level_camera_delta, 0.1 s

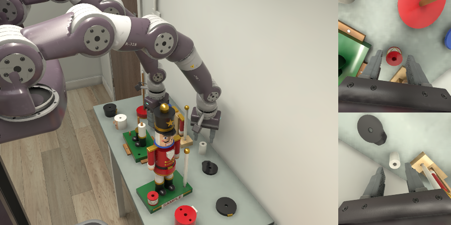R 136 700 809, 4 99 14, -97 0 25, 45. L -41 748 967, -1 100 0, 70 0 72, 52. Base. Camera 780, 1 59 81, 100 -1 0

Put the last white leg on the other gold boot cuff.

R499500500 L500511500500500500500
